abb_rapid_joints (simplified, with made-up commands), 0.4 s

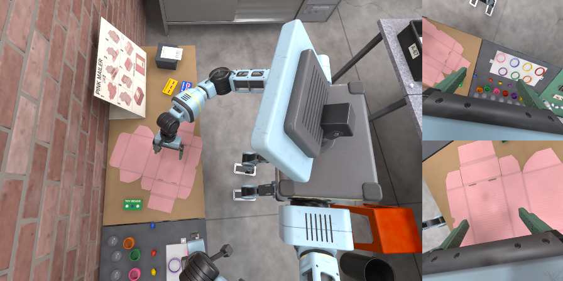R joints 79 18 -67 77 72 -74 151, 552 -12 89, 7 41 -91, 99 -16 0, 110. L joints 4 124 21 120 120 -76 51, 381 360 330, 3 -1 -100, -24 97 -2, 110. Torso joints 469. Base. Camera 388 207 1092, -3 -29 -96, -100 -7 6
T_ROB_R: MoveAbsJ [79.2,17.6,-66.6,77.5,71.7,-74.2,150.9], v10, fine, tool0;
T_ROB_R: g_MoveTo 110.0;
T_ROB_L: MoveAbsJ [3.9,123.8,21.0,119.6,119.6,-75.6,50.8], v10, fine, tool0;
T_ROB_L: g_MoveTo 110.0;
Set_torso [469.0];
Set_base [0.0,0.0,0.0];

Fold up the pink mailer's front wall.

T_ROB_R: MoveAbsJ [79.0,17.5,-66.6,77.3,71.7,-74.1,150.8], v10, fine, tool0;
T_ROB_L: MoveAbsJ [12.2,110.6,8.4,123.8,108.1,-75.9,67.5], v200, fine, tool0;
Set_base [0.1,0.1,0.0];
